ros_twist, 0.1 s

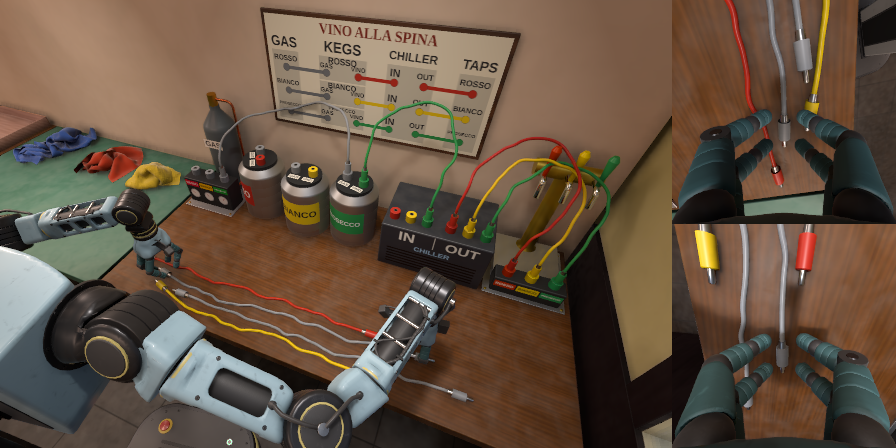R 300 -649 52, 0 0 -100, 100 -7 0, 25, tips 18 -21 131, 19 21 131, -19 21 131, -19 -21 131. L 396 43 51, 0 0 -100, -93 38 0, 25, tips 19 21 131, 19 -20 131, -19 -20 131, -19 20 131. Base. Camera -94 -552 806, 70 15 -70, 20 -98 -1

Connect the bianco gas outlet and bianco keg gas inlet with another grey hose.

right_twist: {linear: {x: -0.007, y: -0.003, z: -0.045}, angular: {x: 0.00, y: 0.01, z: 0.13}}
right_gripper: {position: 0.025}
right_thumb: {thumb_x: 0.000, thumb_y: 0.000, thumb_z: 0.000}
right_index: {index_x: 0.000, index_y: 0.000, index_z: 0.000}
right_middle: {middle_x: 0.000, middle_y: 0.000, middle_z: 0.000}
right_ring: {ring_x: 0.000, ring_y: 0.000, ring_z: 0.000}
left_twist: {linear: {x: -0.002, y: -0.017, z: -0.047}, angular: {x: 0.00, y: 0.00, z: 0.35}}
left_gripper: {position: 0.025}
left_thumb: {thumb_x: 0.000, thumb_y: 0.000, thumb_z: 0.000}
left_index: {index_x: 0.000, index_y: 0.000, index_z: 0.000}
left_middle: {middle_x: 0.000, middle_y: 0.000, middle_z: 0.000}
left_ring: {ring_x: 0.000, ring_y: 0.000, ring_z: 0.000}
cmd_vel: {linear: {x: 0.000, y: 0.000}, angular: {z: 0.00}}
